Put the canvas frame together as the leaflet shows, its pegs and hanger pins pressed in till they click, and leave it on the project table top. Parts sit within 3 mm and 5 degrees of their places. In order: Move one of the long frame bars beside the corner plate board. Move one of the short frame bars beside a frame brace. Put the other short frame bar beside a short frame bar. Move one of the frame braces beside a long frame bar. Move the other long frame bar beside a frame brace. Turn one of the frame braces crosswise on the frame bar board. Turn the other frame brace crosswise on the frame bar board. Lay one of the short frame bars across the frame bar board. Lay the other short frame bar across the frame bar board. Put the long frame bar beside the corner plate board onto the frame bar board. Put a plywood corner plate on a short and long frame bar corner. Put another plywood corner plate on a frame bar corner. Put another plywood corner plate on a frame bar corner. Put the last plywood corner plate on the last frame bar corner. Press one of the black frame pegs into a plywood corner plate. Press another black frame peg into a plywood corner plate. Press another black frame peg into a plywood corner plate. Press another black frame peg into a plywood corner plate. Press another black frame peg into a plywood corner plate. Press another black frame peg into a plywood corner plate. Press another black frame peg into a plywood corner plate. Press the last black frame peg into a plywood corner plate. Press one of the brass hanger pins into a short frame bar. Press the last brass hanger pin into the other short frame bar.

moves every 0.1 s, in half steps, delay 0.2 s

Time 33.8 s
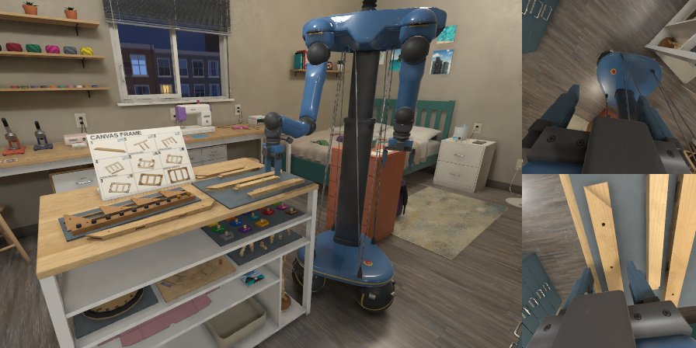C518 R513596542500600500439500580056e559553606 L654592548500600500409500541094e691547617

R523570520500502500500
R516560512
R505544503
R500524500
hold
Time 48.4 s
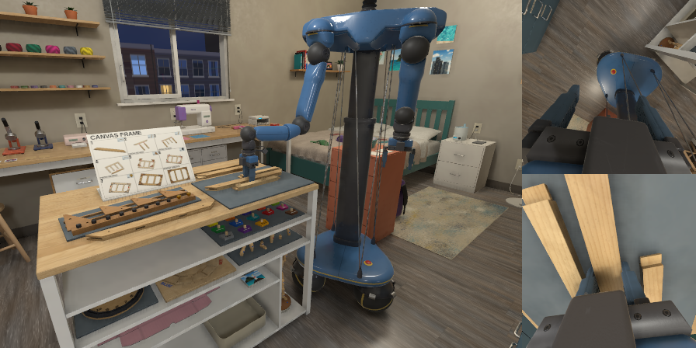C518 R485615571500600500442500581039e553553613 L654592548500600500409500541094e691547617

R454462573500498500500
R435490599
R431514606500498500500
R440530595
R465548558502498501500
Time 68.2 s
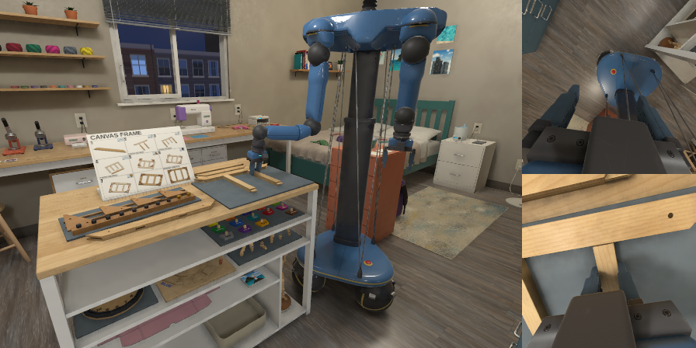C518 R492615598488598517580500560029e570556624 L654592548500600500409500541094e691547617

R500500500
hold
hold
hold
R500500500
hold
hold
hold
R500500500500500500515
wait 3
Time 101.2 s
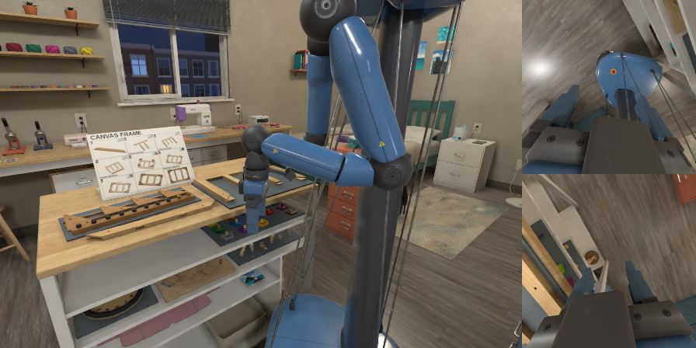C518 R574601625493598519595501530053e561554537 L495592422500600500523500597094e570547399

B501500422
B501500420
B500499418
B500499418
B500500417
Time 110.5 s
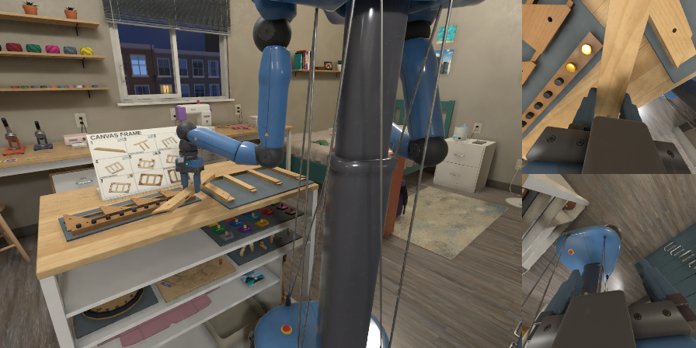C518 R609593524500600500599500510093e622547446 L434600501499600499598500482040e506557474

L568498579501442498500
L569498573503442499500
L569498566503442499500
L571498558501442498500
L575496551501440498500
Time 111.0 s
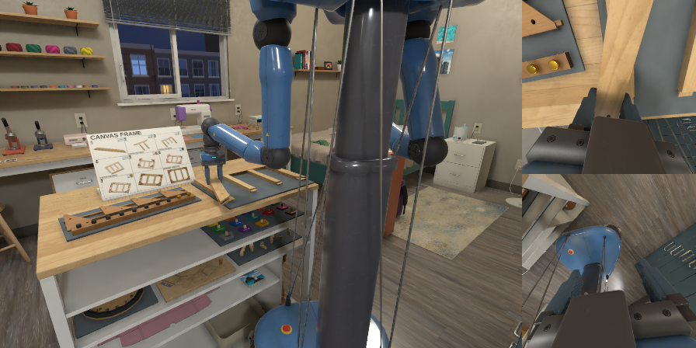C518 R609593524500600500599500510093e622547446 L453599522500600500593500537040e512556471

L577496543501440498500
L577498534501442498500
L579498526501442498500
L581498520501440498500
L581496515500440500500
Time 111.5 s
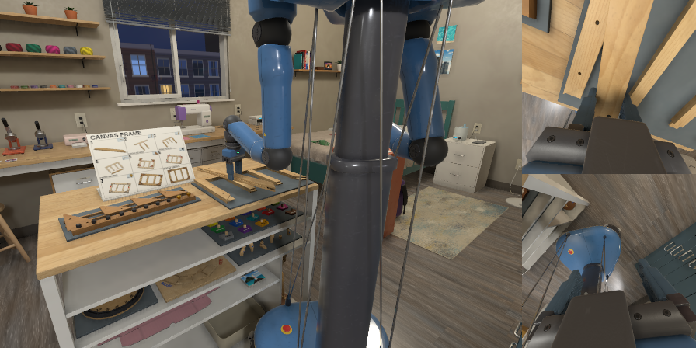C518 R609593524500600500599500510093e622547446 L473598533500600500558500581040e513556466

L582496514500442500500
L582498514501442498500
L581498515501440498500
L583498516501440498500
L583498515501442498500
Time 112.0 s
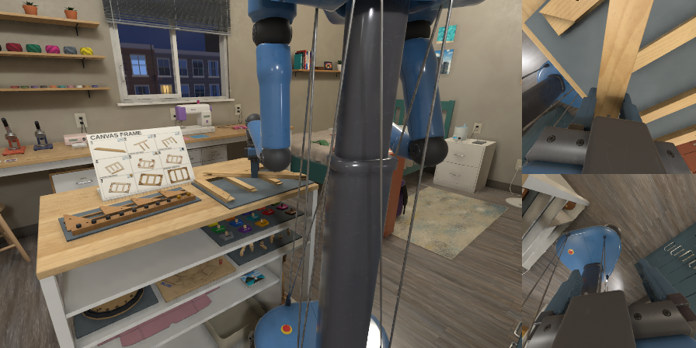C518 R609593523500600500599500510093e622547446 L496597537500600500505500600040e511556461

L582498514501442498500
L580496513501442498500
L569496511501450498500
L554498510501462498500
L528500507498480499500
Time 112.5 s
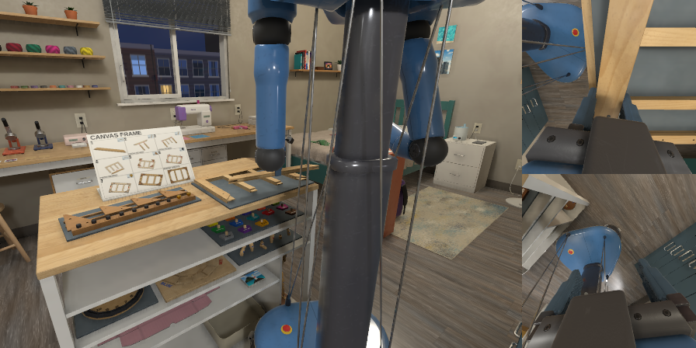C518 R609593523500600500599500510093e622547446 L518596541499600500451499587040e507556463

L510500503498494499500
hold
hold
L488520489
L478542478
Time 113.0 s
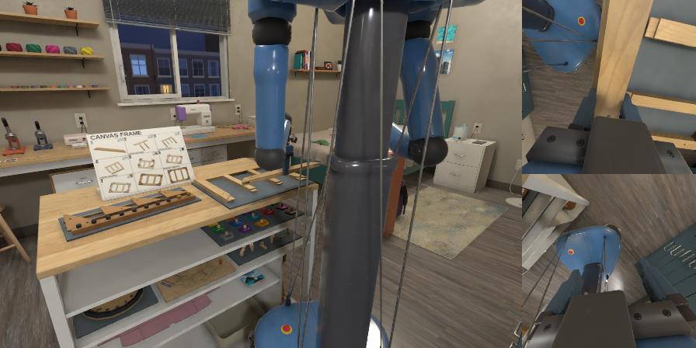C518 R609593524500600500599500510093e622547446 L523596542500600500440500580040e506556466

L471556470
L470564467
L480558475502500501500
L491546488
L497532496
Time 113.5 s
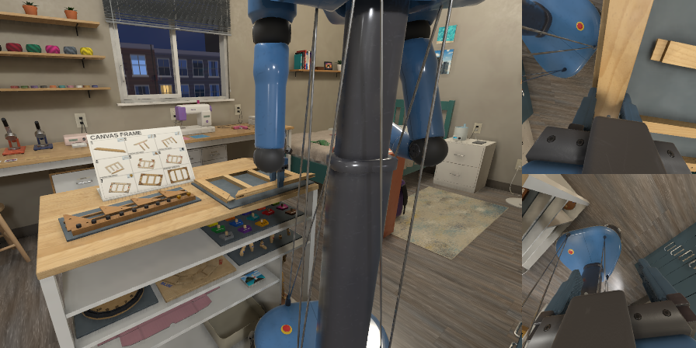C518 R609593523500600500599500510093e622547446 L517610535500600500440500580040e506555457

L499520497
L500508500
hold
L495504504
L492504509
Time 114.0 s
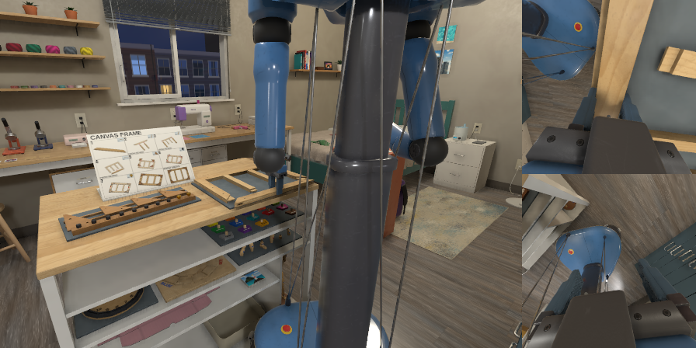C518 R609593523500600500599500510093e622547446 L516616534500600500440500580040e506555455

L490504513
L488504514
L488504514
L488504514
L487504515
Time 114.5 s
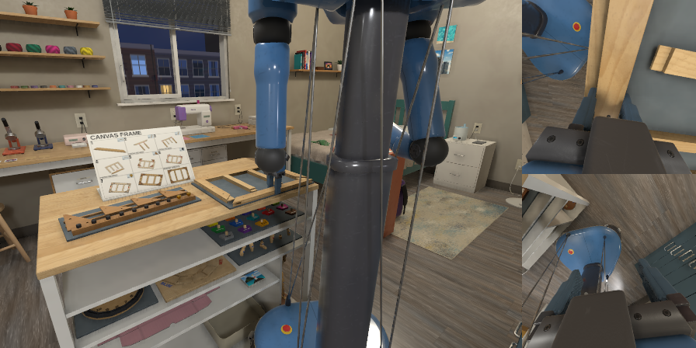C518 R609593523500600500599500510093e622547446 L514616537500600500440500580040e507555457

L488504518
L488504516
L489504515
L490504513
L491504511
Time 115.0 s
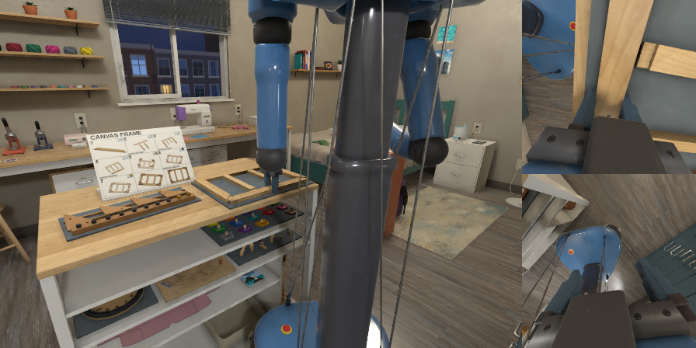C518 R609593523500600500599500510093e622547446 L511616540500600500440500580040e507556461

L491504511
L490504510
L490504510
L491504509
L491504509
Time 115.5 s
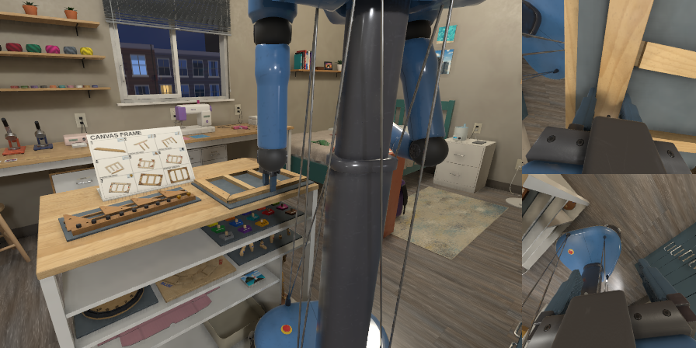C518 R609593523500600500599500510093e622547446 L509616543500600500440500580040e508556463

L492504507
L493504505500502500500
hold
hold
hold
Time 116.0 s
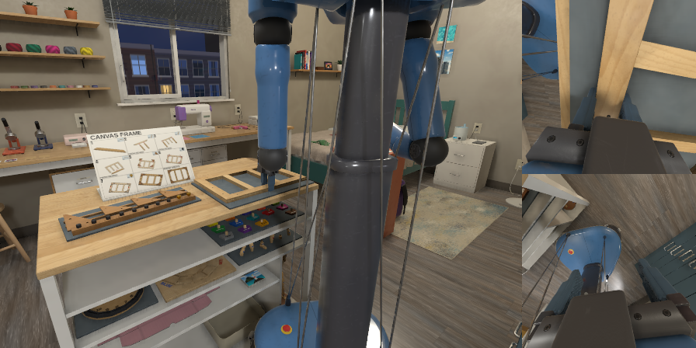C518 R609593523500600500599500510093e622547446 L507616545500600500441500581040e508556465

L499500502
hold
hold
hold
L500498500
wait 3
L500500500500500500520
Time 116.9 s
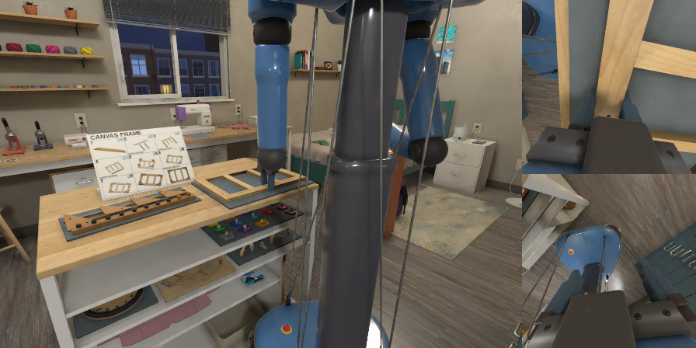C518 R609593524500600500599500510093e622547446 L507616545500600500441500581040e508556465

hold
hold
hold
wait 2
L500496500500500500534
L500482500
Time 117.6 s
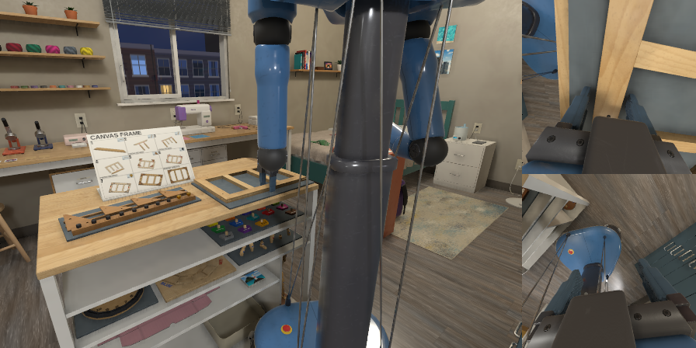C518 R609593524500600500599500510093e622547446 L507616545500600500441500581060e508556465

L500466500
L500448500
L500440500
L500448500
L500464500
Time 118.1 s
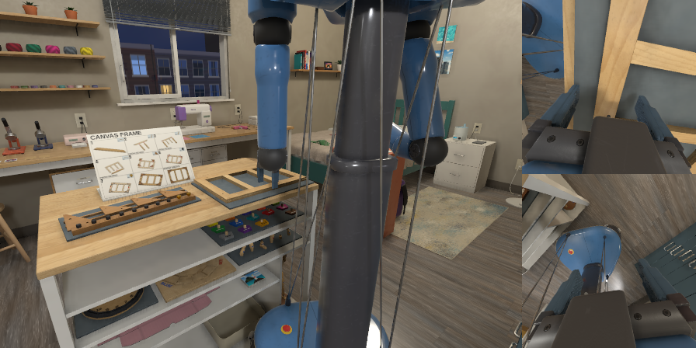C518 R609593523500600500599500510093e622547446 L507609545500600500441500581094e508556465

L500482500500500500500
L500494500
hold
hold
L508500523500518500464
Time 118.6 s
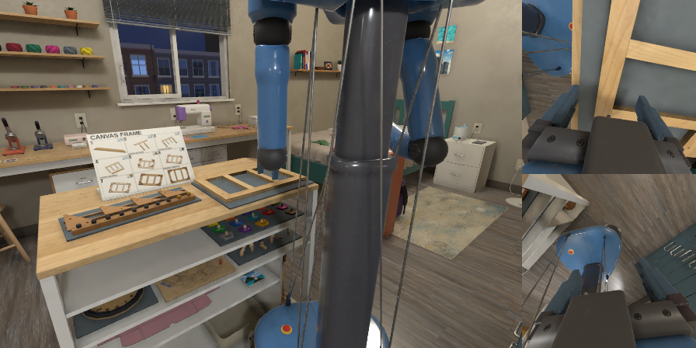C518 R609593523500600500599500510093e622547446 L507600545500600500441500581094e508556466

L519500552500540500500
L528498580500560500500
L536498600500574500500
L540498609500580500500
R500500500 L540498609500582500500
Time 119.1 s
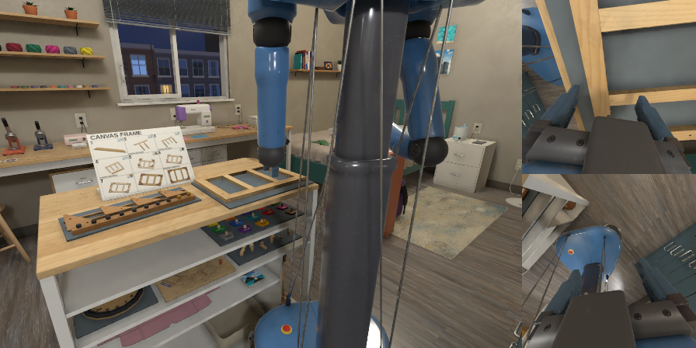C518 R609592523500600500599500510093e622547446 L512600558500600500472500596091e508557477

L541496608501582498500
L541496608503582499500
L539496607503580499500
L537496601500576500500
L530498581500562500500
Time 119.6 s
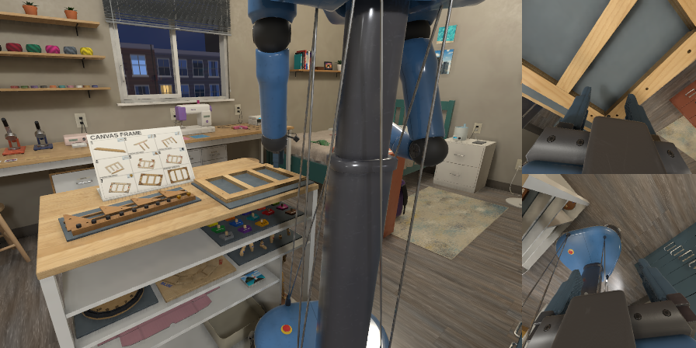C518 R609593523500600500599500510093e622547446 L524600588500600500548500588058e512550507

L519498556503544499500
L508498527503522499500
L503498506
hold
hold
